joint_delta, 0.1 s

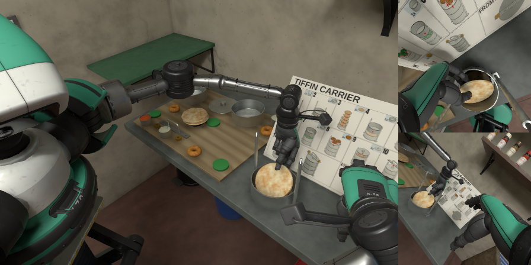R joints 84 7 -38 48 89 -75 -50, 651 38 278, 8 38 -92, 20 90 39, 96, tips 15 -12 123, 21 106 124, 4 106 125, -13 107 122, -28 104 102. L joints 95 49 -94 64 95 -86 70, 572 316 93, -37 -54 -76, -43 -62 65, 16, tips 14 -30 125, 24 -61 125, 6 -62 125, -10 -43 58, -22 -40 53. Torso joints 234. Base. Camera 483 -313 706, -19 78 -60, 98 16 -10

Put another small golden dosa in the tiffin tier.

Rt500500500i500500500r500500500 L500499500497500500498502t500501500i500498500m500500500r500502504l501501503 B500500500
